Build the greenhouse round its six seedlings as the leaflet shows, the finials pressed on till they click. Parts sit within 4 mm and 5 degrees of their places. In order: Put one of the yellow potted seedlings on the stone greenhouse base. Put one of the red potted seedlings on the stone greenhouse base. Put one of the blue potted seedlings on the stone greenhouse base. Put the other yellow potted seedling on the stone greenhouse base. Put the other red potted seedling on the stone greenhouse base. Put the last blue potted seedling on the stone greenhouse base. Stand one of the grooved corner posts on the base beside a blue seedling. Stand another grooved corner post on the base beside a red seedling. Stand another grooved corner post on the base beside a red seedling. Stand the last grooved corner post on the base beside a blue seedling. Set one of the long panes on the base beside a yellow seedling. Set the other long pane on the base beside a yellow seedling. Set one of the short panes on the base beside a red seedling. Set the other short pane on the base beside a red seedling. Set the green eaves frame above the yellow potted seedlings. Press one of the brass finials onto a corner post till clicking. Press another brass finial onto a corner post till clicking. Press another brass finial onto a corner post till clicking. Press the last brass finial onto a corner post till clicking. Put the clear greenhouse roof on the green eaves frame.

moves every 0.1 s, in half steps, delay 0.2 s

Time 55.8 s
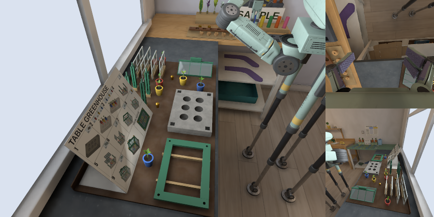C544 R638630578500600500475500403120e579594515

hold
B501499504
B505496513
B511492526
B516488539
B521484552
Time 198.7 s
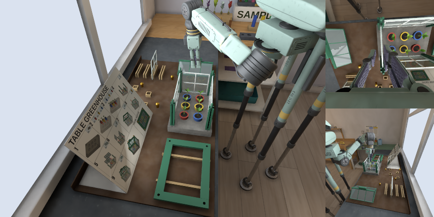C544 R537629467515599496473500404020e575592394

R454510552502536508500
R451512553504538509500e445512539
R451514553504538509500e451512537
R453514550505536507500e453516536
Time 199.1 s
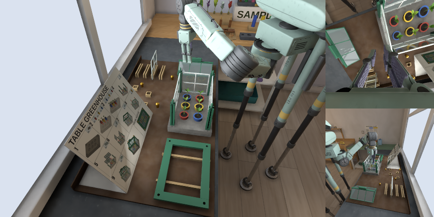C544 R528629477509599495450500413020e563593401

R452514551505538507500e453520536
R451514553507538508500e458520536
R451514553507538508500
R452514551508538507500
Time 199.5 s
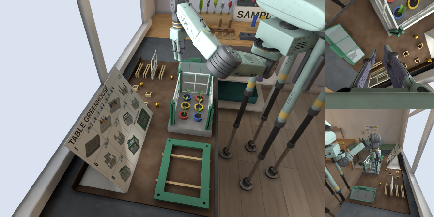C544 R519632486504600496431500428020e553596410

R452512551508536507500
R452512551509536505500
R454512552509536505500e469518540
R454514552509538505500e471518541
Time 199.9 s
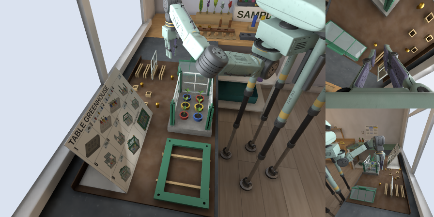C544 R508635499499600502412500452020e544601418

R454512552509538505500e473518542
R452512551509536505500
R452514551510536503500
R454514552508536502500
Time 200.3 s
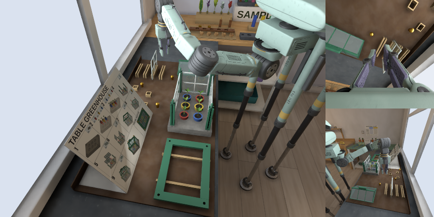C544 R498637510499600508403501478020e538605427

R454514552508538502500
R458512548508534502500
R462510541508528502500e486508543
R473506529506520501500
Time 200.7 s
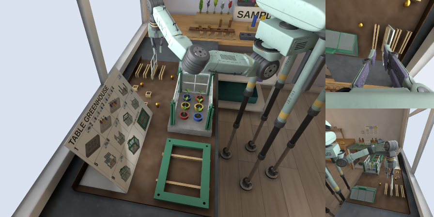C544 R488640521501599514400501505020e532610438

R483504518504514502500
R490502510502508501500
hold
hold
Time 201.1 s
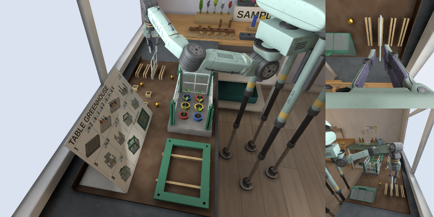C544 R484642527503599517402500518020e530612446

hold
hold
R500508500500500500504
R501518498
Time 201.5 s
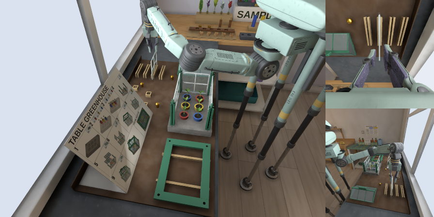C544 R483642527503598517402500519020e530612447

R502536496
R500548496
R499558497
R500560500e499526486
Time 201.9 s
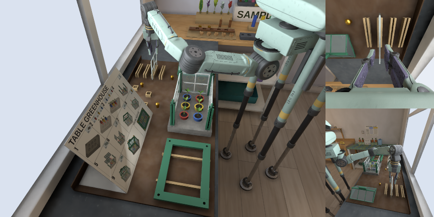C544 R483647527503598517402500519024e529614446

R500554500
R500544500
R500534500
R500522500
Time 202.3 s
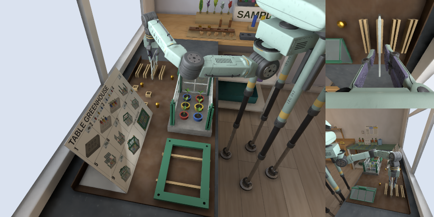C544 R483659527503599517402500519024e529620443

R500510500
hold
hold
R500500500500498500476
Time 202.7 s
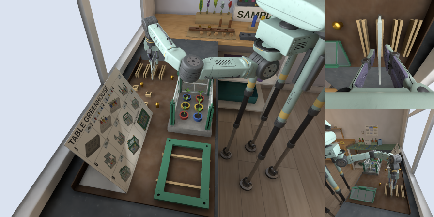C544 R483663527503598517402500519024e529623442

hold
hold
hold
hold
hold
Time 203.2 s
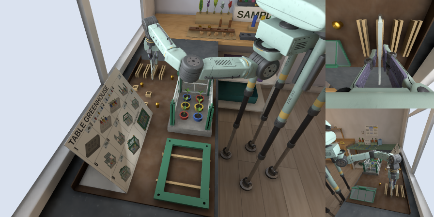C544 R483663527503598517402500518014e529623442

hold
hold
R500498500
R500492500
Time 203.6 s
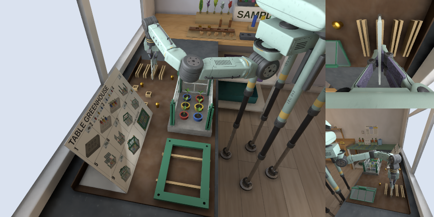C544 R483663527503598517402500518003e529623442

R500484500
R500472500
R500458500
R500444500e504464509
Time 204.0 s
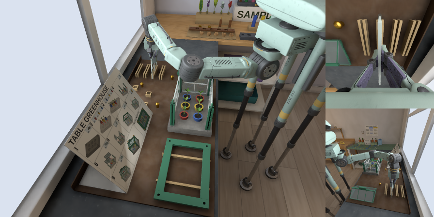C544 R483660527503598517402500518003e529622442

R502434501
R500438500
R500448500
R500464500
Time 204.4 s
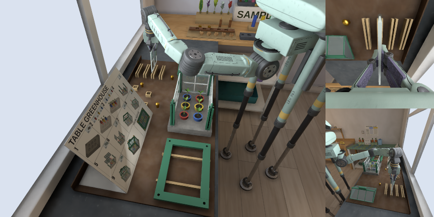C544 R483648527503598517402500518003e529616444

R502476501
hold
hold
hold
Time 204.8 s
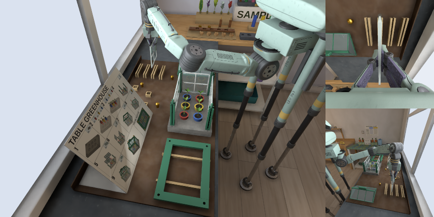C544 R483642527503598517402500518003e530612446

hold
R499490497
R499476493500498500500
R501458478500494500500e509474487
R503446461500486500500
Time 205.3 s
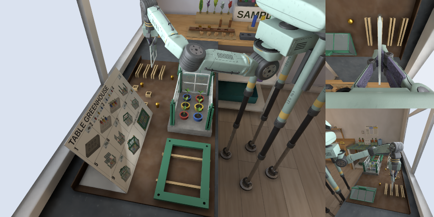C544 R483641526503598517402500518003e530612446

R505440432502476501500
R509446412500470500500
R511452395500464500500e536474420
R514462394499464497500e541476420
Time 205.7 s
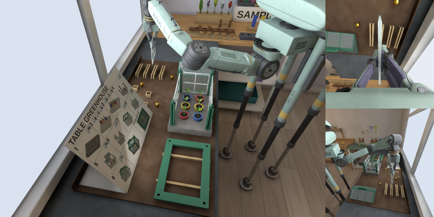C544 R484629516500598518400499505003e532607441

R518468391499462497500e543486421
R520470391498462499500e546490423
R523472390500462500500e553488422
R527472392501462498500e558486427
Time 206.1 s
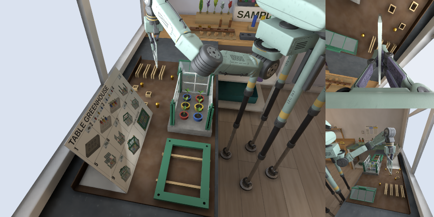C544 R486622496496598518402500482003e540602423

R529474391499460497500e562488431
R532474394498462499500e563490438
R535472396498462499500e565490442
R540472397501462498500e568490446
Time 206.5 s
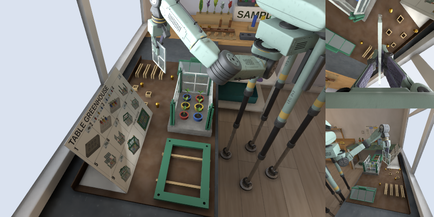C544 R493615470491598516413500451003e553600407

R543472396501462498500e570490449
R545474395498462499500e577486453
R547472400498462499500e592468461
R550472402499462497500e594466469
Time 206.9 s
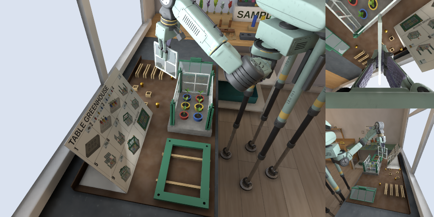C544 R501609448487598513430500429003e567598395

R553472401501460498500e589480470
R556476401500460500500e582492474
R559482402500462500500e581498476
R561490408498462499500e579502479
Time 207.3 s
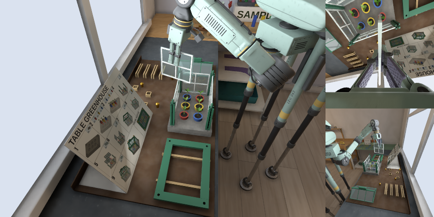C544 R512604427484598509453500412003e586593387

R553506422498468499500e567510481
R541522440499474497500e557516483
R523528465501486498500e541510491
R510524485500494500500e529502497
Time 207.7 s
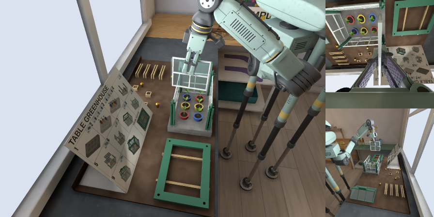C544 R522603410482598505474500403003e603594382

R505514496e513498500
hold
hold
hold
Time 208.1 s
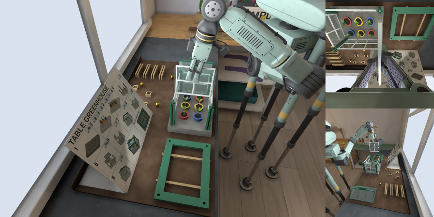C544 R526607405482598503481500402003e610596381

R500508500
R500518500
R500532500
R500540500499498497500
R500540500
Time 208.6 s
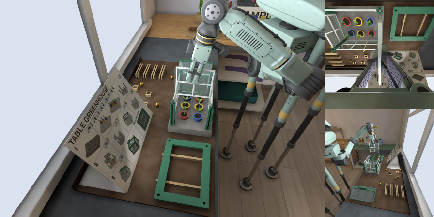C544 R526610405482598504481500402003e610597380

R500534500500500500500
R500526500e510512494
R500520500
R500516500
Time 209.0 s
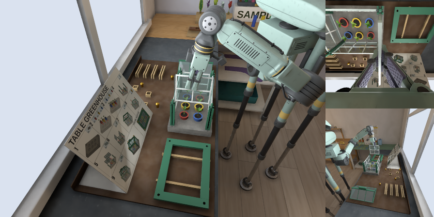C544 R526618405483599503481500402003e611601378

R500518500
R500514500e509500500
R500512500e512490504
hold
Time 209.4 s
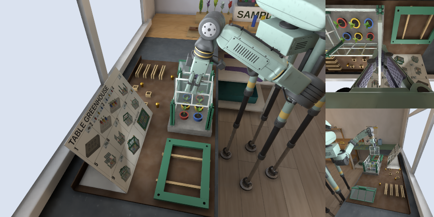C544 R526622405483598503482500402003e612603377

hold
hold
R500508500
R500520500
R500542500
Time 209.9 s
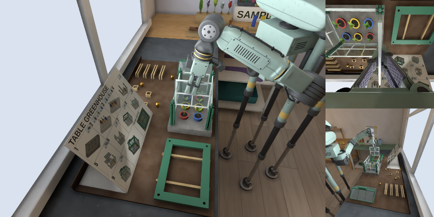C544 R526623405483598503481500402003e614602378

R500558500e512528491
R500570500e512532491
R500574500e513538489
R500576500e510540490
